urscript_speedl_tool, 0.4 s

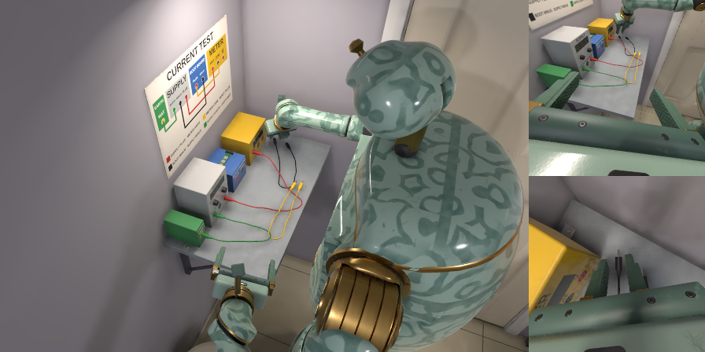R 39 949 1127, -17 84 51, 94 -1 34, 26. L -44 804 499, 9 32 94, 96 22 -17, 110. Base. Camera 993, 0 72 69, 100 0 0

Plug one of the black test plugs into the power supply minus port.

speedl(in_tool([-0.036, 0.000, 0.048, -0.02, 0.00, 0.02]), a=5) # right
rq_move(194) # right
speedl(in_tool([0.000, 0.000, 0.000, 0.00, 0.00, 0.00]), a=5) # left
rq_move(0) # left
set_base([0.000, 0.000, 0.000])
